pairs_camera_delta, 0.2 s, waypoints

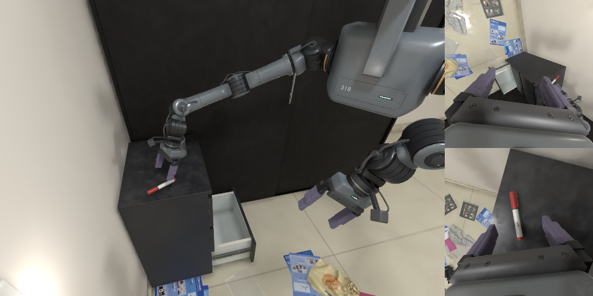R -254 101 978, -32 89 32, -65 -46 61, 94. L 255 174 593, -50 67 54, -85 -51 -15, 94. Base. Camera 733, 0 -81 -59

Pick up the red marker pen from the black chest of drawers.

R: position x=+0 y=+10 z=+7 | L: position x=+0 y=+10 z=+7 rotation rx=+0.0 ry=+0.0 rz=+0.1 | base forward=+0 left=+0 turn_left=+0.0
